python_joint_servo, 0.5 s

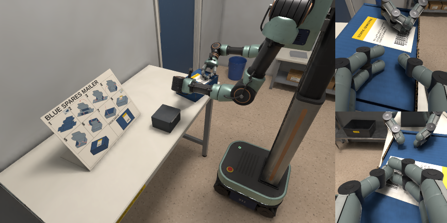R joints 8 -4 76 64 -94 -8, 427 4 96, -12 92 -38, 99 13 0, 0, tips 0 -5 145, 12 4 146, -12 5 146. L joints 7 9 80 71 -90 -4, 454 94 97, 0 -89 -46, -100 1 -1, 18, tips 0 18 146, 12 -17 146, -12 -16 146. Torso joints 810. Base. Camera 21 1043 750, 44 -63 -64, -85 -53 -6
right.servo_j([0.140, -0.062, 1.325, 1.113, -1.639, -0.141])
right.gripper.move(0.000)
right.move_thumb(0.000, -0.005, 0.145)
right.move_index(0.012, 0.004, 0.146)
right.move_middle(-0.012, 0.005, 0.146)
left.servo_j([0.130, 0.157, 1.391, 1.245, -1.578, -0.070])
left.gripper.move(0.018)
left.move_thumb(0.000, 0.018, 0.146)
left.move_index(0.012, -0.017, 0.146)
left.move_middle(-0.012, -0.016, 0.146)
torso.move(0.810)
base.move(0.000, 0.000, 0.000)

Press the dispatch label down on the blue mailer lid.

right.servo_j([0.147, -0.044, 1.321, 1.130, -1.644, -0.140])
right.move_thumb(0.000, -0.004, 0.144)
right.move_index(0.012, 0.003, 0.146)
left.servo_j([0.134, 0.153, 1.375, 1.232, -1.577, -0.070])
left.gripper.move(0.023)
left.move_middle(-0.012, -0.027, 0.150)
